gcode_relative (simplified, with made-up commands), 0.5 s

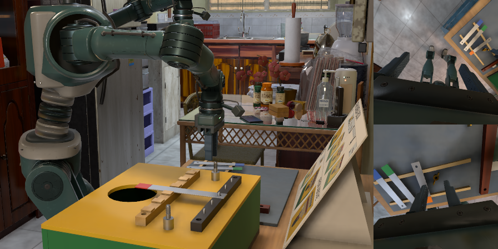R 397 -211 102, -1 -1 -100, -53 -85 1, 36. L 395 133 350, 0 0 -100, 0 -100 0, 110. Base. Camera 36 -1523 498, 21 95 -22, 98 -22 -1

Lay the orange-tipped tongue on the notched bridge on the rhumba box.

T1 G91 G1 X14.4 Y37.2 Z-30.5 A0.3 B0.1 C0.5 S36.2
